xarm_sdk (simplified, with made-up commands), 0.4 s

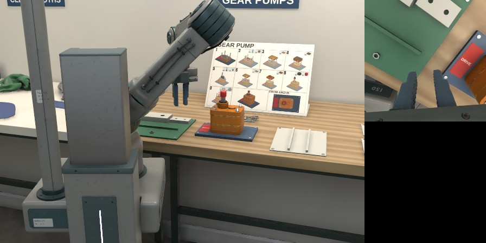R 343 -178 106, 0 0 -100, 36 -93 0, 23. Camera -1068 -212 492, 95 2 -31, 2 -100 -1
arm.set_servo_cartesian([343.0, -177.5, 106.3, 179.8, 0.1, 21.1])
arm.set_gripper_position(178)

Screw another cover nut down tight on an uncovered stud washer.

arm.set_servo_cartesian([319.4, -89.8, 57.2, 180.5, 0.1, 44.9])
